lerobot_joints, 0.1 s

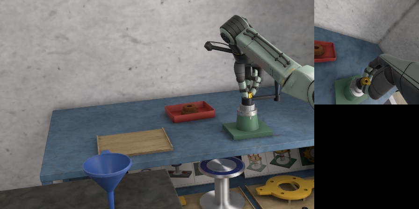R joints -36 8 113 -38 -107 62, 512 173 147, 0 0 -100, 74 -67 0, 20, tips 15 37 148, 30 76 149, 6 77 149, -13 51 67. Torso joints 780. Camera -846 583 584, 95 -7 -32, -10 -99 -6
{"j1.pos": -36.2, "j2.pos": 7.8, "j3.pos": 112.6, "j4.pos": -38.1, "j5.pos": -107.3, "j6.pos": 62.3, "grip.pos": 17, "thumb_x.pos": 14.5, "thumb_y.pos": 37.1, "thumb_z.pos": 147.8, "index_x.pos": 30.2, "index_y.pos": 76.0, "index_z.pos": 149.1, "middle_x.pos": 6.1, "middle_y.pos": 76.6, "middle_z.pos": 149.0, "ring_x.pos": -13.4, "ring_y.pos": 51.3, "ring_z.pos": 67.3, "t1.pos": 780.0}

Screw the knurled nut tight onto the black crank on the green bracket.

{"j1.pos": -36.0, "j2.pos": 8.0, "j3.pos": 112.5, "j4.pos": -38.1, "j5.pos": -107.8, "j6.pos": 62.1, "grip.pos": 5, "thumb_x.pos": 23.6, "thumb_y.pos": 67.1, "thumb_z.pos": 136.8, "index_x.pos": 28.2, "index_y.pos": 62.0, "index_z.pos": 144.1, "middle_x.pos": 7.1, "middle_y.pos": 62.7, "middle_z.pos": 143.0, "ring_x.pos": -13.4, "ring_y.pos": 50.9, "ring_z.pos": 67.5, "t1.pos": 780.1}
